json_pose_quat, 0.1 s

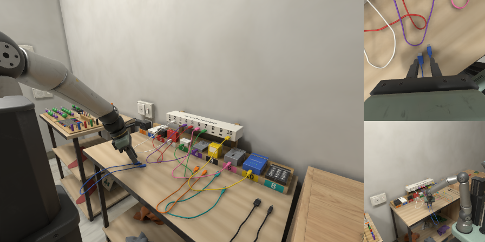R 173 -379 39, -21 -31 -93, -84 55 0, 29. Base. Camera -393 -30 423, 62 -72 -31, -76 -65 2
{"arm": {"position": [0.173, -0.379, 0.039], "rotation": [0.168, 0.467, -0.863, 0.090], "gripper": 0.029}, "base": [0.000, 0.000, 0.000]}

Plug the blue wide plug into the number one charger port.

{"arm": {"position": [0.182, -0.384, 0.024], "rotation": [0.165, 0.483, -0.855, 0.095]}}
